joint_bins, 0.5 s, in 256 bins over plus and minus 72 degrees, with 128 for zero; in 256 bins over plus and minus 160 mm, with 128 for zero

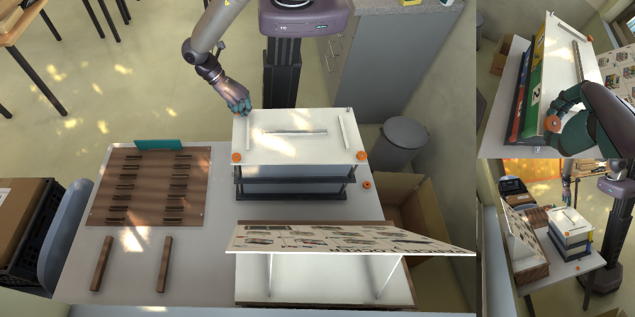R joints 15 63 -42 111 -103 -75 5, 336 -180 253, 0 0 -100, 38 92 0, 20, tips 14 28 124, 24 62 125, 7 64 126, -10 40 61, -21 40 55. Torso joints 926. Base. Camera 999 -123 917, -57 -6 -82, -3 100 -6

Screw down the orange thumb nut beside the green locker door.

126 119 140 162 210 153 155 14 128 128 128 128 128 128 128 128 128 128 129 125 128 129 126 128 128 128 128
